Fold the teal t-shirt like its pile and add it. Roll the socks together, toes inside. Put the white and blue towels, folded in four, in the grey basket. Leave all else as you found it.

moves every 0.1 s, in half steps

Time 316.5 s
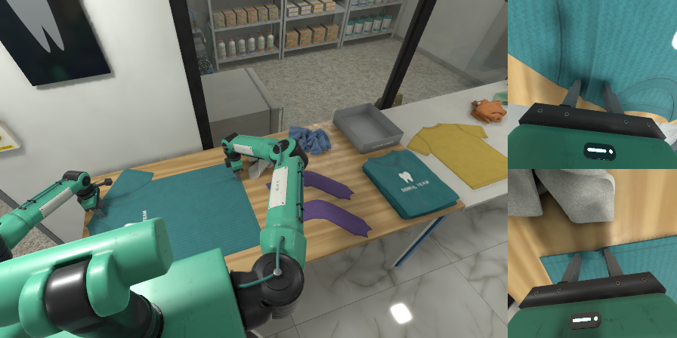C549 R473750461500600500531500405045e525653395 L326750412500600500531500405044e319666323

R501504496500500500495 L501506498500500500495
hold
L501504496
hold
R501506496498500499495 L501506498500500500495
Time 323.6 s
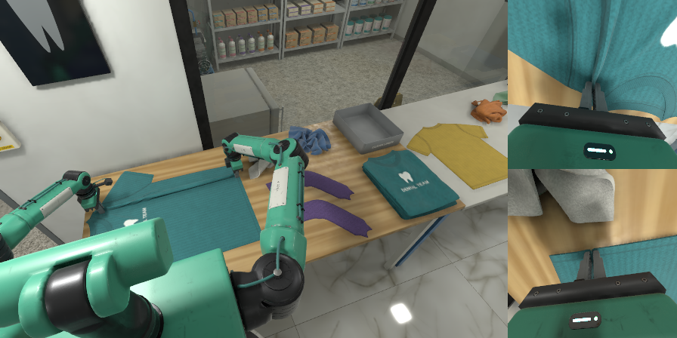C549 R473750461500600500531500405006e526653395 L326750412500600500531500405004e319667323

hold
hold
hold
hold
hold
hold
L501504498
hold
L501506498
R503504499
hold
hold
R501506498
hold
hold
L501504498
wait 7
R501494498 L501494498502500501500
R501484498502502501500 L500484500504500501500
R501468498504502501500 L497468501504500501500
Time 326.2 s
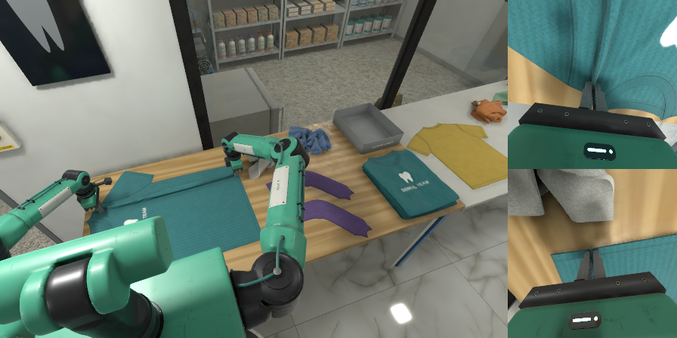C549 R473749461500600500531500405006e526652395 L326749412500600501531501405003e318666322

R503452499506500502500 L498452499506500502500
R503440499508500503500 L497440501508500503500
R499432502508500503500 L498434506508500503500
R499430504511500504500 L497432508511500504500
R498432506513500504500 L497432509515500505500e485466487
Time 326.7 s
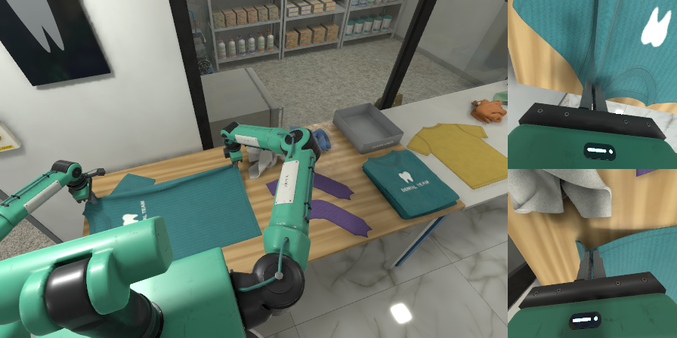C549 R473733462497600508531508405006e533642393 L325733414497600508531509405003e313659319

R497432508515500505500 L495430509517500506500e485464487
R497432509517500506500 L497430509517500506500
R496432511519500506500 L496432511517500506500
R496430513519500506500e516466489 L496430513519500506500
R496432513517500506500e510466491 L496432513519500506500
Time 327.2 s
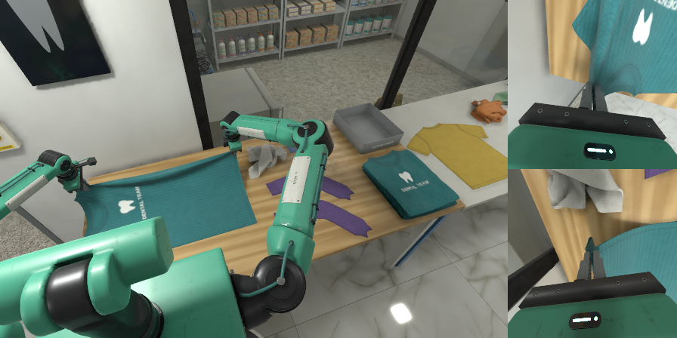C549 R472715465492597524530525408006e541632390 L324715417492597524530526408003e309650313

R496430513517500506500 L495430515519500506500
R495430515517500506500 L495430515517500506500
R495432515517500506500 L496430513517500506500e496474492
R497432516519500506500 L495430515519500506500e497474495
R497430516519500506500 L495430515519500506500e497478491
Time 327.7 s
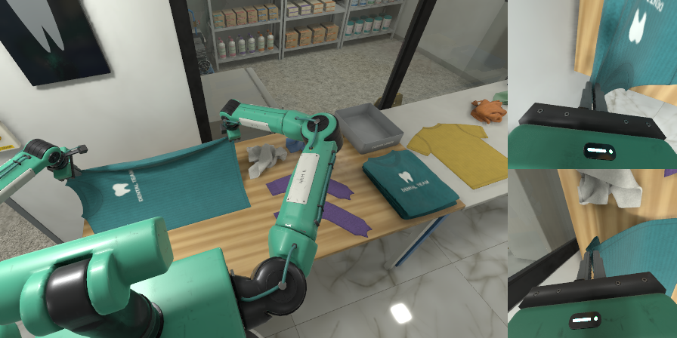C549 R471696470487591540528542414006e545624386 L323696422487591540528542414003e306643309

R495430515517500506500 L496430513519500506500e499482497
R493430515517500506500 L496430513517500506500e499480496
R495430515515500505500 L493430515515498505500
R497432514513500504500 L496432513513500504500
R497430514513500504500 L497430514513500504500
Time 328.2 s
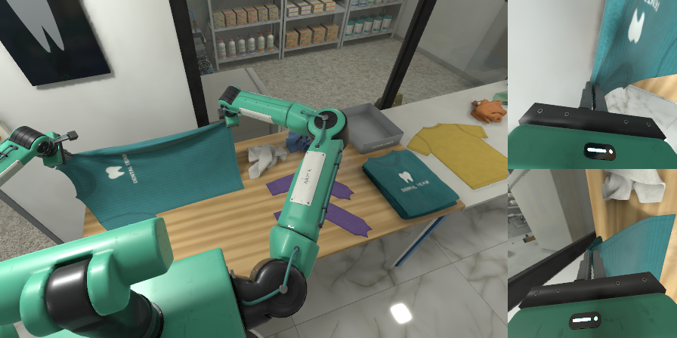C549 R469675475482582554525557422006e548618383 L321675427482582554525557422003e306637307

R496432511511500504500 L496430513513500504500
R496430513511500504500e488478498 L496430513511500504500
R496430513512500502500 L496430513511500504500
R496430513512500502500 L494430513511500504500
R496432513511500504500 L494430513513500504500e509478510
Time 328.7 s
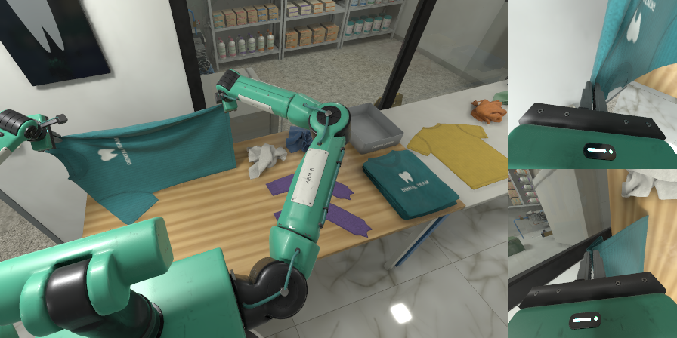C549 R468657479480576562524565428006e548612381 L320657431479575562523566428003e307632308

R495430515511500504500 L495430515513500504500e511474510
R496430513511500504500 L495430515511500504500
R495428515511502504500 L496430513511500504500
R495430515511500504500 L496430513513498504500
R496432513513500504500 L495430515513500504500
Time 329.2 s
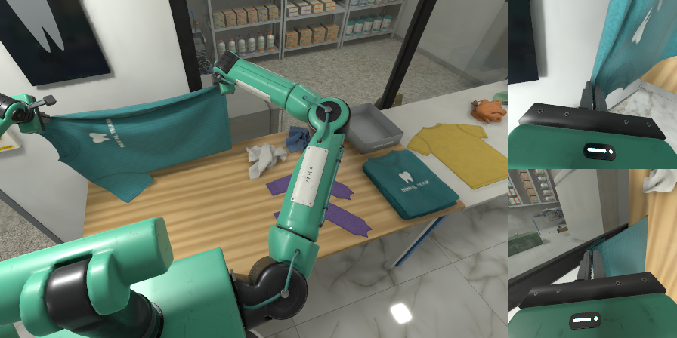C549 R466640483477569569521572434006e546608380 L318640435477568569521573435003e309626309

R496432513513500504500e482482498 L495432515511500504500
R495430515511500504500 L496430513511500504500e518476516
R495430515511500504500 L496432513511500504500e518478516
R496438511511500504500 L496438513511500504500e516480514
R497446509509500503500 L496448511509500503500
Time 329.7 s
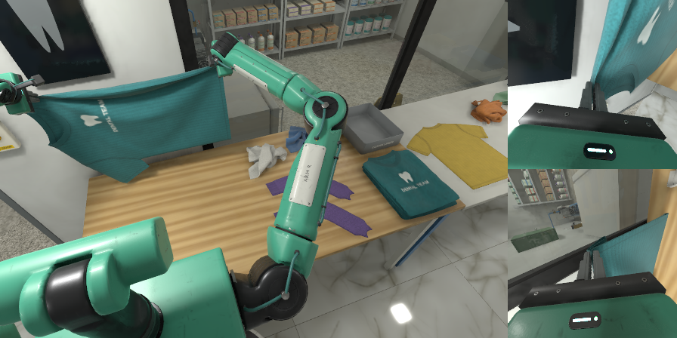C549 R465621488475560576518580443006e543603378 L317621440475560576518580443003e313620312

R497460508506500502500 L498460506508500503500
R500472506504502499500 L499472504506500502500
L497484501
R501494498502500501500
hold
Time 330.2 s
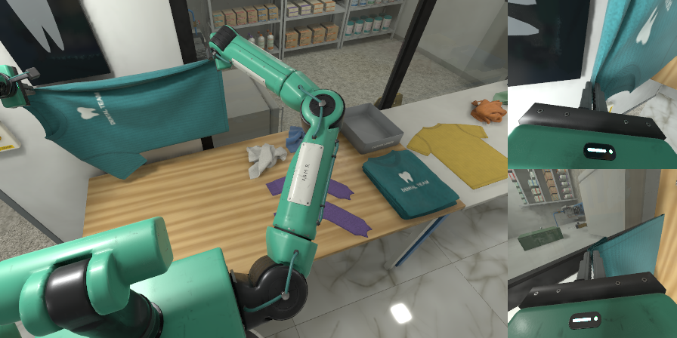C549 R464616490475558578518582445006e541602378 L316616441474557578517582445003e314618313

hold
L501498496
L501498496
hold
R501498496
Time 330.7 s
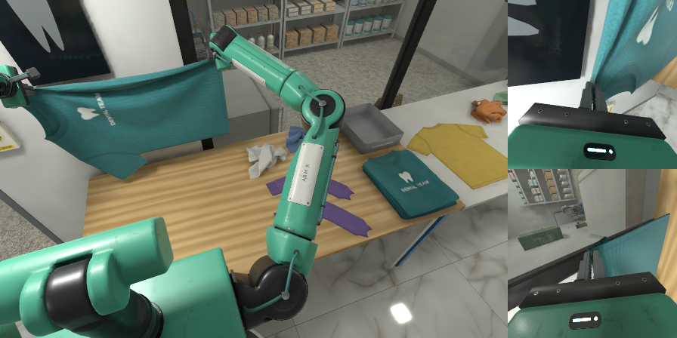C549 R464616490475558578518582445006e541602378 L316616441474557578518582445003e314618312

hold
hold
hold
hold
hold
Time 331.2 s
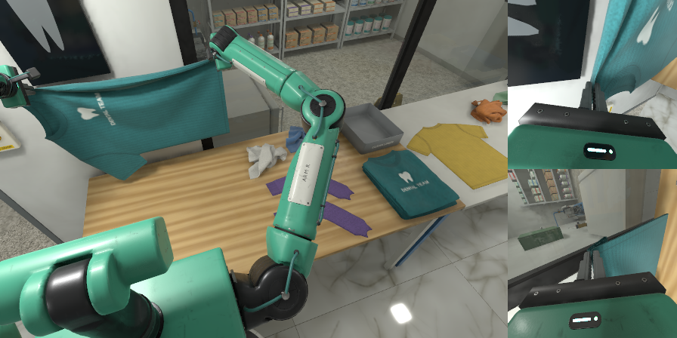C549 R464616490475558578518582445006e541602378 L316616441474557578518582445003e314618312

hold
hold
R501498498 L501498498
R497502508 L497502509
R493510521 L495510521
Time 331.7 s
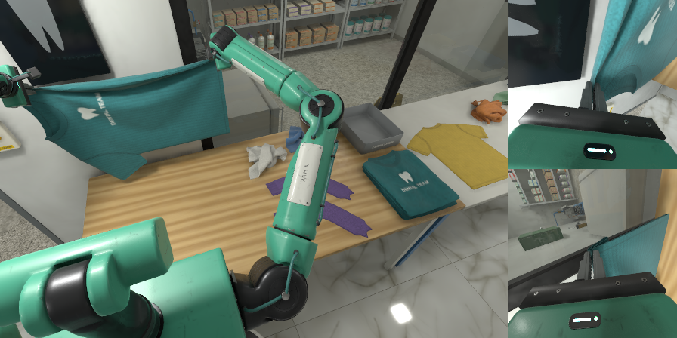C549 R464616490475558578518582445006e540602379 L316617442474557578517582445003e315618313

R492518531 L492518531
R490524535 L490524535503498499500
R493530527502500501500 L493530527
R496534511 L498534512
R506536487 L506536487
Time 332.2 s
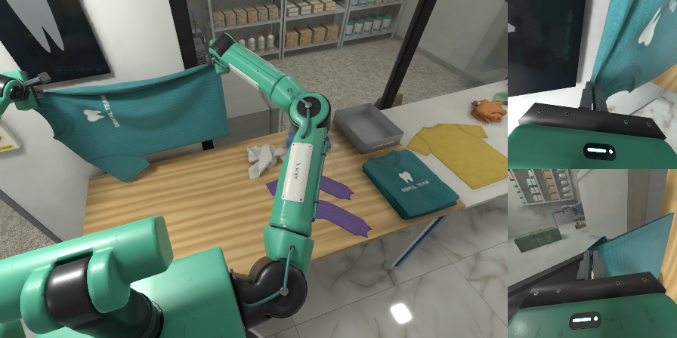C549 R462626498475557578518582445006e535606383 L314626450474557578519582446003e318622319

R512538464 L512538464e474518477
R517540451 L515538450e468514464
R518540447 L516540446
R517542451498500499500 L515540450498502499500
R515544455496500499500 L513544454496500499500
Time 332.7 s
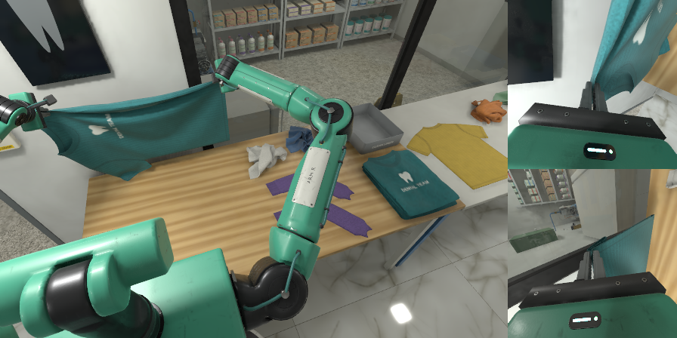C549 R466636487475557578518582445006e547608379 L318636439474557578518582446003e309626308

R513542456496500499500e527504490 L515542456494500498500
R513540454496500499500 L515542455
R516540453496500499500 L514538452496500499500
R516540453494500498500 L514538452496500499500
R516542453 L515540455496500499500
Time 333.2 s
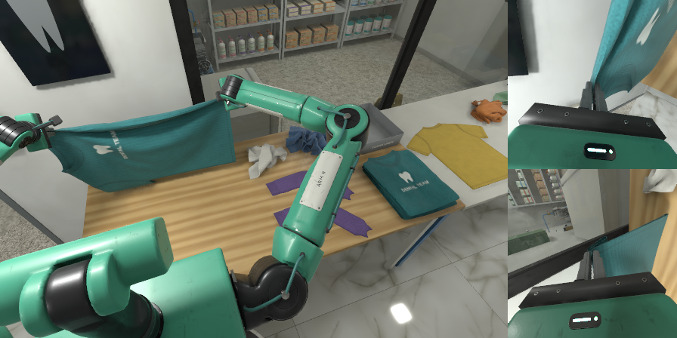C549 R470649474476561576519579442006e557610375 L322649426475561576519580443003e303631300

R515542455496500499500 L515542455496500499500
R515540455496500499500 L515540455496500499500e487508475
R514538452496500499500 L515538455496500499500
R516538453496500499500e520510490 L513538454
R516540453496500499500e520510490 L514540452496500499500
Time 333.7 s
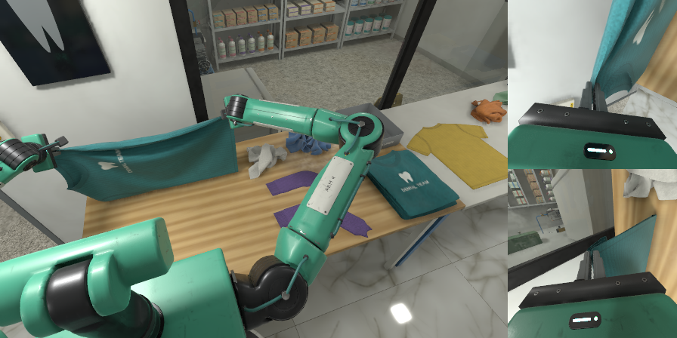C549 R474661462476564573520577440006e565614372 L326661414476563574520578440003e298634291

R513540454496500499500e520514492 L514540452496500499500
R513542454496500499500 L513540454496500499500
R516542453496500499500e525534494 L515540455496500499500
R516540453496500499500e527540494 L515540455496500499500
R515540455496500501500 L516540453496500499500
